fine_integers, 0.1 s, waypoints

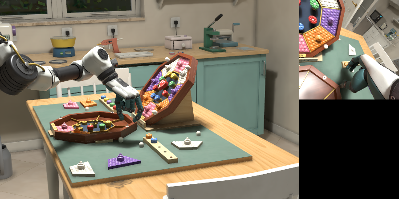R 361 -542 877, 0 0 -100, 19 -98 0, 35, tips 15 22 124, 24 72 125, 6 72 126, -10 41 65, -22 40 59. Base. Camera -989 -1455 1331, 83 51 -24, 52 -85 -2
36134,-54167,87688,31262,2969,-29,3483,1478,2196,12423,2373,7184,12518,599,7173,12559,-990,4081,6496,-2167,3972,5874,0,0,0

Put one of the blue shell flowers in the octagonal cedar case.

34987,-61169,87680,31225,2968,-24,3505,1481,2187,12423,2360,7202,12540,593,7234,12471,-993,4023,6531,-2067,3872,5970,-17,-28,-1
